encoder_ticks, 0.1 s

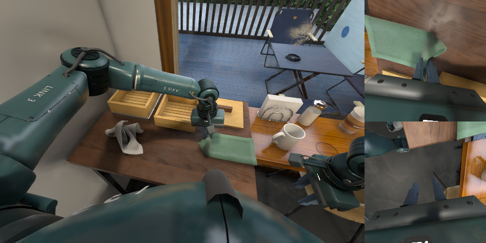R joints 74 79 -93 136 -106 79 -33, 292 -289 91, -1 1 -100, 100 1 -1, 34. L joints 87 13 -108 83 -88 63 -111, 467 -17 60, 0 -16 -99, 1 99 -16, 10. Torso joints 409. Base. Head 11 49. Camera 106 16 535, 65 13 -75, 20 -98 0
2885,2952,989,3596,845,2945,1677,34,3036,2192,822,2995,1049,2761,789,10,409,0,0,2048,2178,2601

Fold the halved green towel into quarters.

2884,2952,989,3596,845,2945,1677,34,3062,2126,855,2952,1084,2804,798,6,409,0,0,2048,2179,2601
